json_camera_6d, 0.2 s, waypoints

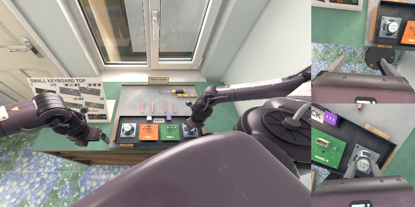R 212 145 700, 0 57 82, 87 -41 28, 43. L -283 178 550, 0 57 82, 100 0 0, 110. Base. Head -30 55. Camera 727, 0 -57 -82
{"right": {"position": [0.212, 0.145, 0.700], "rotation": [-0.499, -0.714, 0.492, 0.867, -0.411, 0.283], "gripper": 0.043}, "left": {"position": [-0.283, 0.178, 0.550], "rotation": [0.002, -0.820, 0.572, 1.000, 0.001, -0.001], "gripper": 0.110}, "base": [0.000, 0.000, 0.000], "head": [-0.524, 0.960]}

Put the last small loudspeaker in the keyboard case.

{"right": {"position": [0.213, 0.146, 0.702], "rotation": [-0.498, -0.713, 0.492, 0.867, -0.411, 0.282], "gripper": 0.055}, "left": {"position": [-0.283, 0.178, 0.550], "rotation": [0.002, -0.820, 0.572, 1.000, 0.002, -0.001], "gripper": 0.110}, "base": [0.000, 0.000, 0.000], "head": [-0.524, 0.960]}
